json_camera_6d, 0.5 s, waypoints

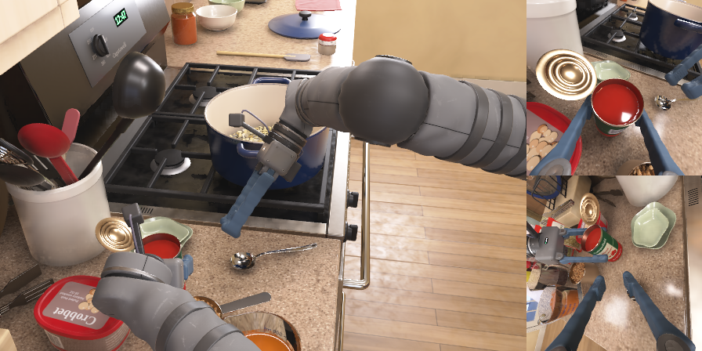R -54 84 941, -54 84 3, -12 -11 99, 36. L -172 154 909, -5 6 100, 100 -4 5, 73. Camera 708, 0 -82 -57
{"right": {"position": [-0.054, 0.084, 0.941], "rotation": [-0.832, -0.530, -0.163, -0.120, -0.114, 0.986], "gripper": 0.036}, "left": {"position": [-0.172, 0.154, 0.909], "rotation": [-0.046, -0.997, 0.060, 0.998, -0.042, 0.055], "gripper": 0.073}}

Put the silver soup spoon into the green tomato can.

{"right": {"position": [0.034, 0.103, 0.995], "rotation": [-0.741, -0.135, -0.658, -0.579, -0.369, 0.727], "gripper": 0.031}, "left": {"position": [-0.172, 0.154, 0.909], "rotation": [-0.043, -0.997, 0.061, 0.998, -0.040, 0.058], "gripper": 0.070}}
